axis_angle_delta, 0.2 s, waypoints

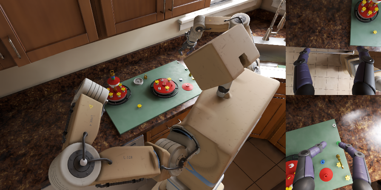R 491 -503 172, 38 -26 -89, -55 -83 1, 32, tips 0 -27 146, 0 22 147. L 407 350 294, 47 -8 -88, -17 -98 0, 126, tips 0 75 146, 0 -74 147. Base. Camera -127 521 917, 52 -49 -70, -72 -70 -4

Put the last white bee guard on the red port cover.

right position: 3.8 -2.7 -3.1; rotation: -0.03 -0.09 1.00 4.6; gripper: 0.1; thumb: 0.0 1.7 -0.6; index: 0.0 -2.2 -0.8
left position: 0.0 0.0 0.0; rotation: -0.52 0.77 0.36 0.3
base: 0.0 0.0 -0.1
